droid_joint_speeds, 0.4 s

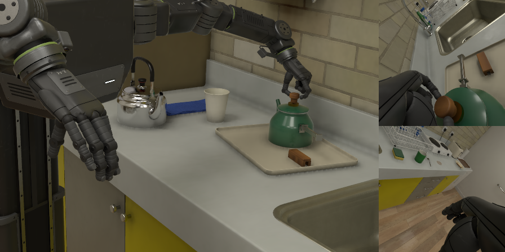R joints 26 90 -5 119 -98 77 -150, 447 -386 337, 0 0 -100, 100 0 0, 81, tips 13 -10 103, 18 89 104, 3 90 105, -11 90 102, -24 88 86. L joints 89 97 -117 39 152 -65 -86, 266 748 140, -1 0 -100, -98 18 1, 20, tips 15 -17 91, 14 -61 92, 6 -37 53, -8 -36 47, -18 -35 42. Torso joints 848. Base. Camera 946 -929 626, -50 80 -31, 84 54 4

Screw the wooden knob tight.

[0.03, -0.07, 0.01, -0.01, -0.04, 0.07, -0.01, 0.00, 0.000, 0.000, 0.000, 0.000, 0.000, 0.000, 0.000, 0.000, 0.000, 0.000, 0.000, 0.000, 0.000, 0.000, 0.000, -0.96, 0.47, 0.71, 1.23, -1.05, 1.38, 2.48, 0.73, -0.001, -0.002, 0.000, 0.000, 0.000, 0.000, 0.000, 0.000, 0.018, 0.000, 0.007, 0.016, 0.000, 0.005, 0.015, 0.000, 0.000, 0.000, 0.000]
